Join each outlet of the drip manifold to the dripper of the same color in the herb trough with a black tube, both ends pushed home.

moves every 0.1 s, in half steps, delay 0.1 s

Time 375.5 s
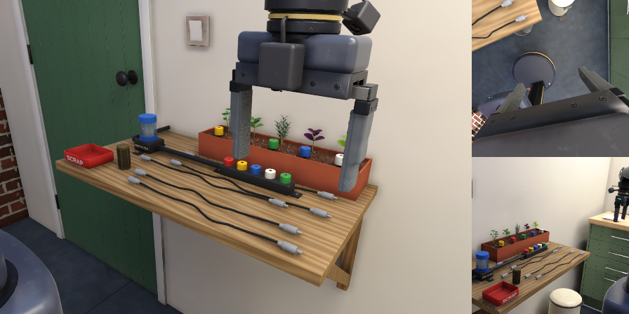C522 R516533328500600500581500441110e436447327

hold
B503496501
B512487503
B523475506
B531466509
B533463510
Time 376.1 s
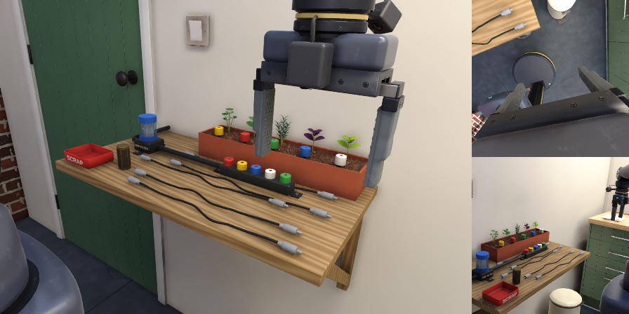C522 R528533331500600500581500442110e449447329

B531466509
B525473507
B515485504
hold
hold
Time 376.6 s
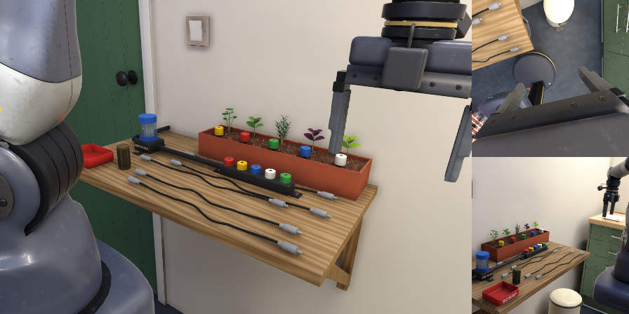C522 R545533336500600500583500444110e465447332

hold
hold
hold
R500500500
hold
hold
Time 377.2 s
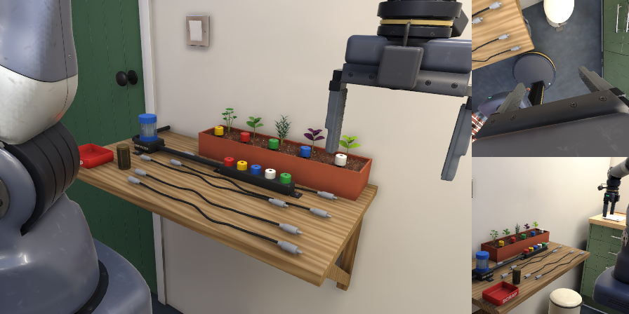C522 R544533336500600500583500444110e465447331

R488496514
R474492530
R455486554
R440482575
R428478588
R424478593
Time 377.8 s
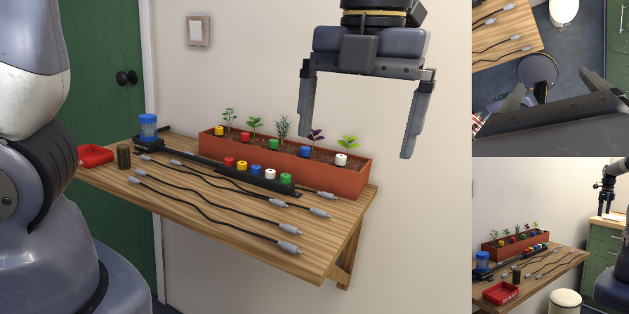C522 R533530349500600500583500444110e453445333

R424478593
R424478593502498501500
R424480596
R425482597
R429484592
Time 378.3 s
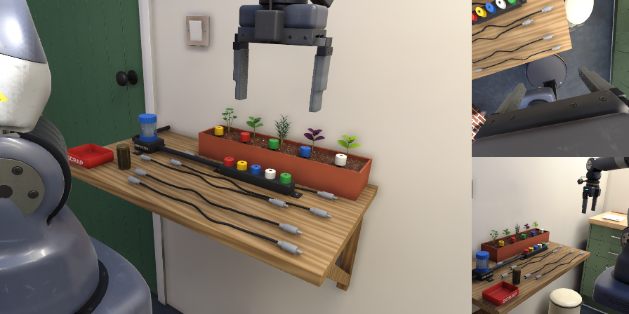C522 R512524375500600500583499445110e444445331

R433484585
R450488566
R470492540
R486496519
hold
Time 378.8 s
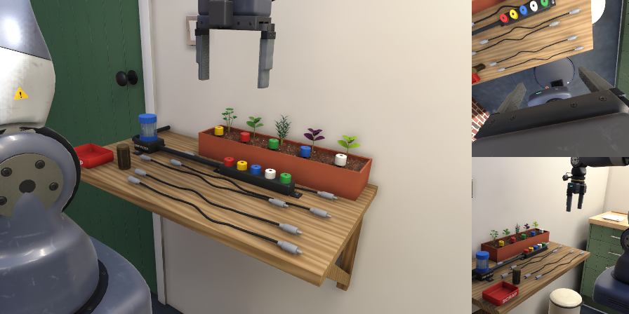C522 R499521393500600500583500445110e444445332

hold
hold
R501502498
R501508498e500510500
R500518500e500520500
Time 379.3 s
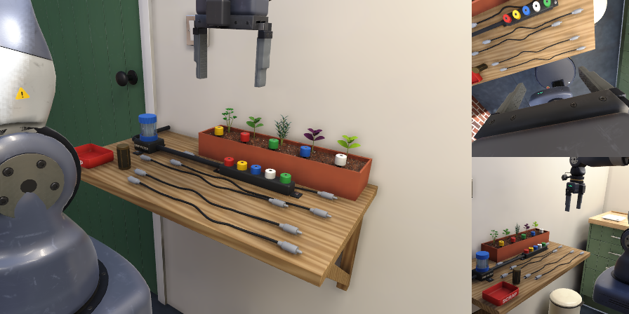C522 R499522393500600500583500445110e444446332

R500528500e500530500
R500538500e500538500
R501546498e500542500
R501550498e502542501
R501548498e502542501
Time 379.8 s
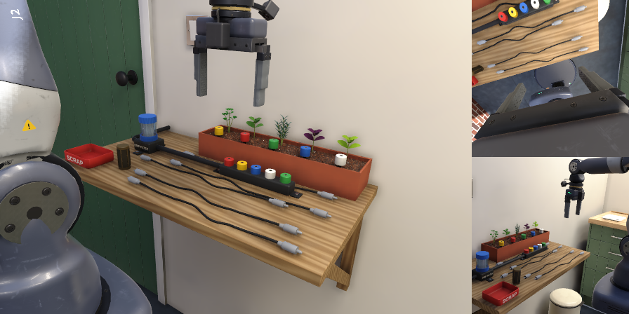C522 R499532393500600500583500445110e444456332

R500542500e500542500
R500538500e498540499
R498540499e500540500
R500538497e500540500
R501540498e500540500
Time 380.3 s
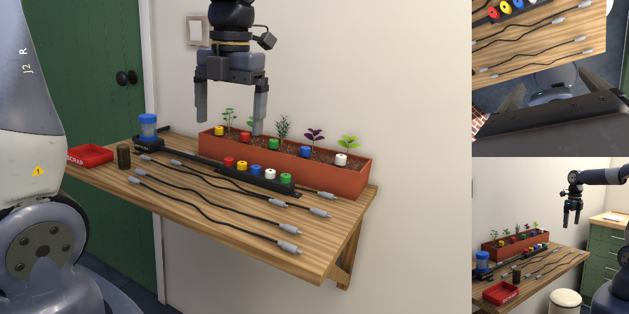C522 R499544393500600500583500445110e444467332

R500538500e500540500
R500542500e500542500
R500542500e500542500
R501542498e500542500
R501540498e500540500
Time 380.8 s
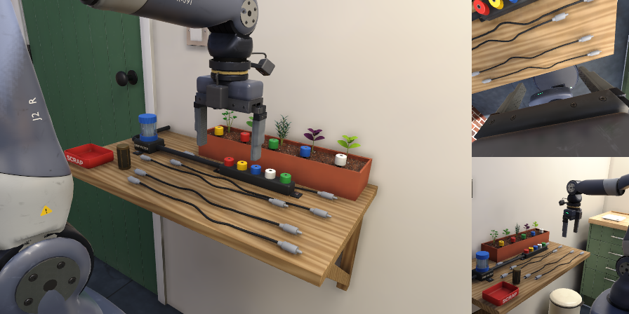C522 R499555393500600500583500445110e444478332

R501538498e500540500
R500536500e500540500
R500540500e500542500
R500542500e500542500
R500542500e500540500
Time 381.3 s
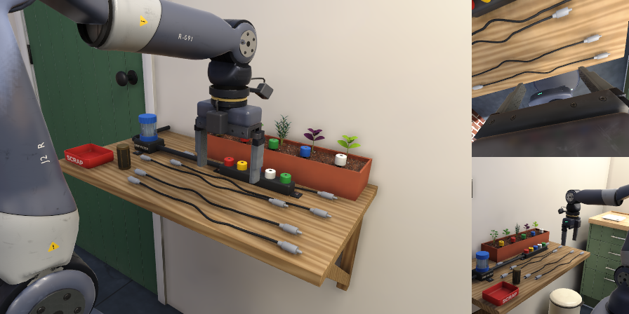C522 R499566393500600500583500445110e445490332

R500540497e500540500
R500536497e498540499
R500530500e498540499
R500520500e498534499
R500510500e498518499
